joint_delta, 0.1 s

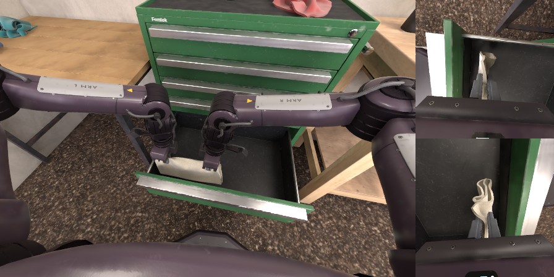R joints 94 14 -105 99 -68 2 90, 422 31 569, 1 13 -99, -100 9 0, 10. L joints 106 40 -120 111 -72 2 63, 436 198 568, 1 10 -100, 100 -9 0, 8. Torso joints 404. Base. Head 6 52. Camera 130 8 1108, 62 6 -79, 10 -100 0

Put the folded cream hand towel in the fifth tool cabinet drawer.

R474495482483521477482495 L468492490481523474492498 B500500500 E501500
